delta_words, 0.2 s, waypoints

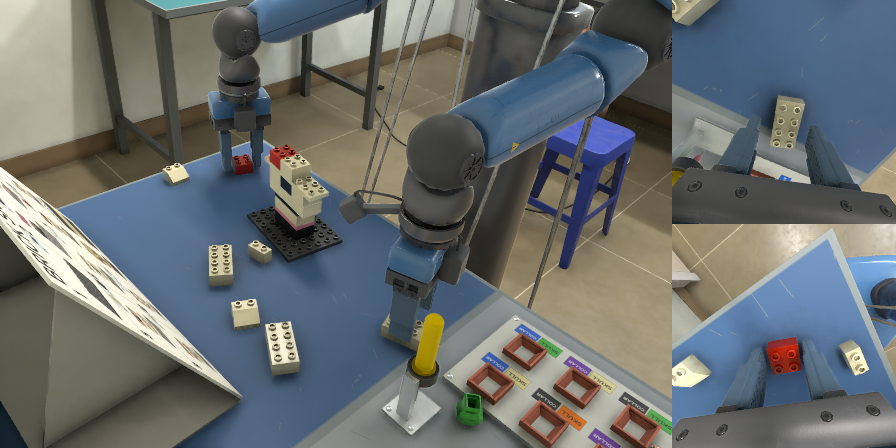R -131 519 875, 0 100 0, 93 0 36, 42. L 125 493 494, 0 100 0, 49 0 87, 52. Base. Camera 539, 4 59 80, 100 -7 0

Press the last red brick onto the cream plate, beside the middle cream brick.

R down 4 L right 0 B500500500
